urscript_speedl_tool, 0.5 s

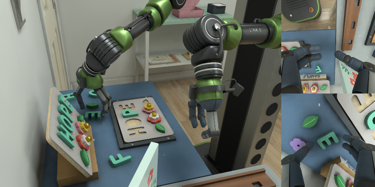R -165 469 715, 0 100 0, 93 0 -38, 70, tips 0 -44 146, 12 43 147, -12 43 146. L 152 386 481, 0 100 0, 11 0 -99, 27, tips 0 23 129, 12 -21 131, -12 -21 131. Base. Camera 1268, 0 50 87, 100 0 0

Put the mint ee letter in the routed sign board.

speedl(in_tool([-0.001, -0.002, 0.028, 0.00, -0.01, -0.01]), a=5) # right
rq_move(113) # right
set_thumb([0.000, 0.000, 0.000]) # right
set_index([0.000, 0.000, 0.000]) # right
set_middle([0.000, 0.000, 0.000]) # right
speedl(in_tool([0.000, 0.000, 0.000, 0.00, 0.00, 0.00]), a=5) # left
rq_move(200) # left
set_thumb([0.000, 0.000, 0.000]) # left
set_index([0.000, 0.000, 0.000]) # left
set_middle([0.000, 0.000, 0.000]) # left
set_base([0.000, 0.000, 0.000])
